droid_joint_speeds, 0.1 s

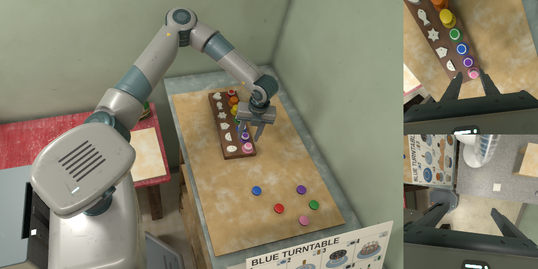R joints 14 134 11 97 138 -107 13, 344 -495 1341, 0 0 -100, 0 -100 0, 128. L joints 113 50 -117 111 -79 78 126, 562 298 956, 0 1 -100, 94 -34 -1, 51. Torso joints 667. Base. Camera 167 -302 1888, 19 56 -81, 97 -24 6

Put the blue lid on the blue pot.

[0.00, 0.00, 0.00, -0.01, 0.00, -0.01, 0.00, 0.00, -0.02, -0.59, 0.06, 0.06, 0.07, -0.16, 0.24, 0.55, -0.003, 0.000, 0.000, 0.00]
